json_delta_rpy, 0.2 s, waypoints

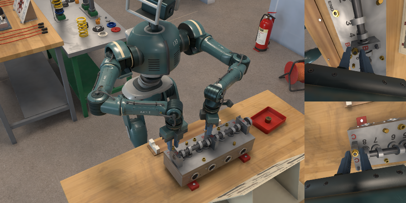R 493 -186 178, 0 0 -100, -6 100 0, 22. L 493 2 178, 0 0 -100, 89 -45 0, 22. Base. Camera 1218 -687 1162, -67 37 -64, 50 87 -2

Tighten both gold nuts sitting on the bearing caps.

{"right": {"position": {"x": -0.3, "y": 0.1, "z": 0.2}, "rotation": {"roll": 0.0, "pitch": 0.0, "yaw": 6.0}}, "left": {"position": {"x": -0.5, "y": -0.2, "z": 0.5}, "rotation": {"roll": 0.0, "pitch": 0.0, "yaw": 5.5}}, "base": {"forward": 0.2, "left": -0.1, "turn_left": 0.0}}
